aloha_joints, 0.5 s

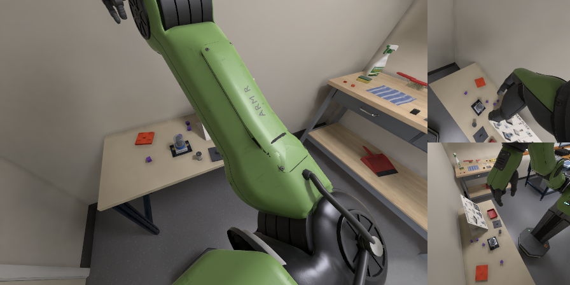R joints 117 0 20 -114 -4, 627 -156 1489, -23 -4 -97, 97 6 -24, 29, tips 16 16 126, 16 75 127, 6 44 72, -10 40 65. Torso joints 791. Head -38 48. Camera 113 -49 1544, 53 -41 -74, -62 -79 0
[2.050, -0.002, 0.344, -1.986, -0.070, 0.30, 0.016, 0.016, 0.126, 0.016, 0.075, 0.127, 0.006, 0.044, 0.072, -0.010, 0.040, 0.065, 0.791, -0.664, 0.838]

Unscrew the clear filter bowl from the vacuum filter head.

[1.932, 0.044, 0.386, -1.977, -0.141, 0.57, 0.015, -0.001, 0.125, 0.015, 0.095, 0.126, 0.006, 0.043, 0.074, -0.010, 0.040, 0.066, 0.791, -0.661, 0.838]
